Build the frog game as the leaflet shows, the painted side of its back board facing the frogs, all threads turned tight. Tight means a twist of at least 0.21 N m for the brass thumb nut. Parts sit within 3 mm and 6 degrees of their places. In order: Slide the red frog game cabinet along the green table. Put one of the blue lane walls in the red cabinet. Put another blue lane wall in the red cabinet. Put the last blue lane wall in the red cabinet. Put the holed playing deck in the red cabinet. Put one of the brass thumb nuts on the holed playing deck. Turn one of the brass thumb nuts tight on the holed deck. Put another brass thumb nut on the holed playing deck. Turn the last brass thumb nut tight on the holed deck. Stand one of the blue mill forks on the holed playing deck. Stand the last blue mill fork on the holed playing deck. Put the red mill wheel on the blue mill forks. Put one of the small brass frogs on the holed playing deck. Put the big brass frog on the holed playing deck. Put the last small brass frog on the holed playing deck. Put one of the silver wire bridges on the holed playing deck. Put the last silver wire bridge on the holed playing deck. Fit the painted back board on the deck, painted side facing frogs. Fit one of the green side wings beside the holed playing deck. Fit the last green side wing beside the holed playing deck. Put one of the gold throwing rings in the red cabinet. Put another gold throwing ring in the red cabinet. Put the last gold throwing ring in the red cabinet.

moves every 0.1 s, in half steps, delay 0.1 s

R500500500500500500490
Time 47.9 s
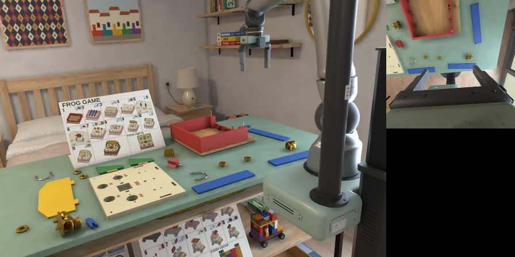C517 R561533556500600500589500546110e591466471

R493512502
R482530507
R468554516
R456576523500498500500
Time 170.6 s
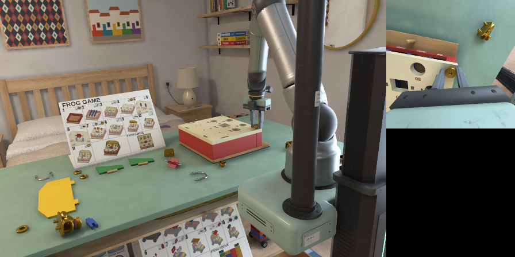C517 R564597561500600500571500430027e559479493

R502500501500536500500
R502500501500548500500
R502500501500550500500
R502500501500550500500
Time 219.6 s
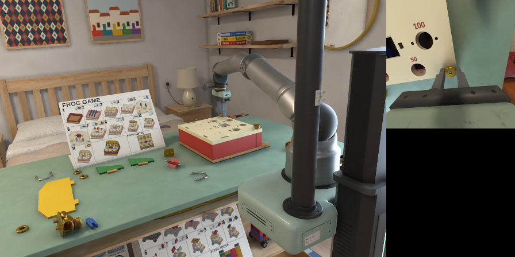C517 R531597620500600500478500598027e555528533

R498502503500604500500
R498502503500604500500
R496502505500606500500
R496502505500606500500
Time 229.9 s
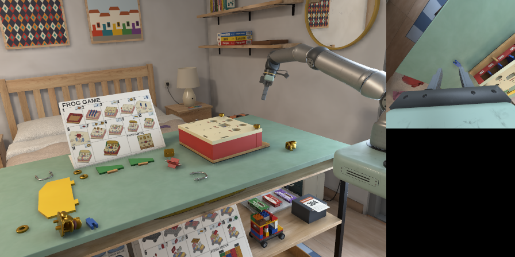C517 R595587656470594485481479404040e639528579

B500480500
B500489500
hold
hold
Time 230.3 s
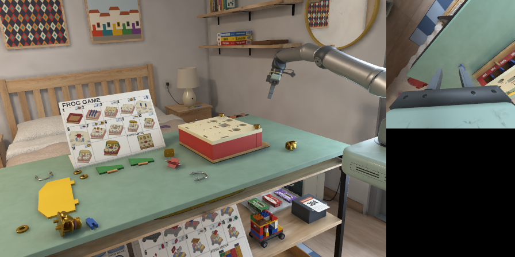C517 R602587660470594485481479404040e644528581

R485500494500492507500 B500500500
R469500488501482516500
R453500480504472525500
R438504472506464532500
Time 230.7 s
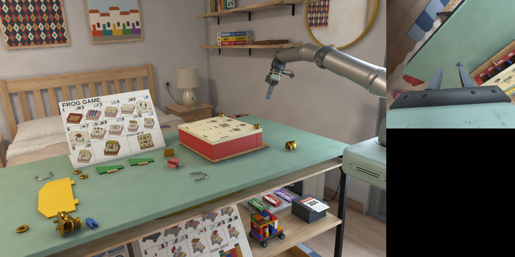C517 R597587658464592483492479403040e644528581

R431524469507458535500
R428550470507458538500
R433574473508466536500
R445582477508472530500
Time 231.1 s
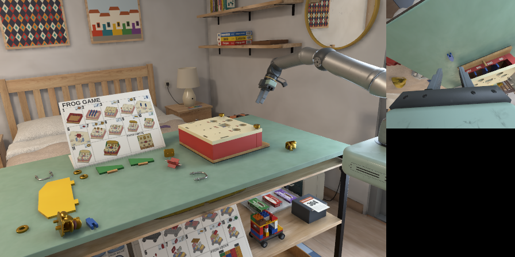C517 R582595651447581474527487405040e643534583

R457574481507478525500
R466562485506484519500
R478540489505490514500
R485526494501494508500
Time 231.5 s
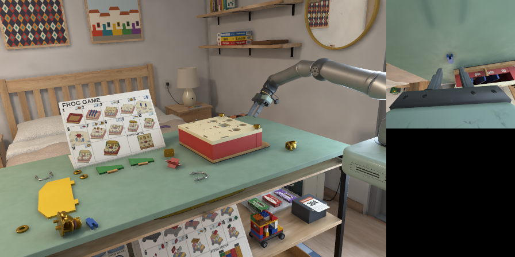C517 R573610647438572469543498410040e642544585

R494514495
R497506498500498503500
hold
hold
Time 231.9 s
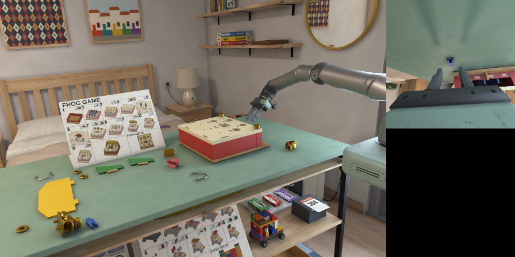C517 R571613647437570468545500411040e642547585

hold
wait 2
R491514496500502500500
R480526490501504498500
R473530486
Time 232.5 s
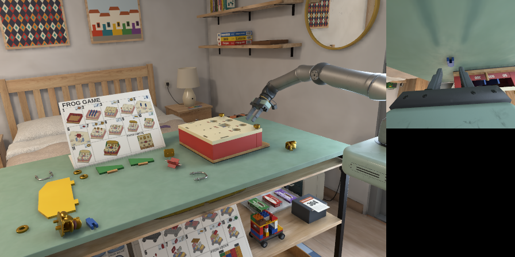C517 R570615646436571469544500410040e641547585

R475526487500502500500
R481524491
R488516493
R492508497
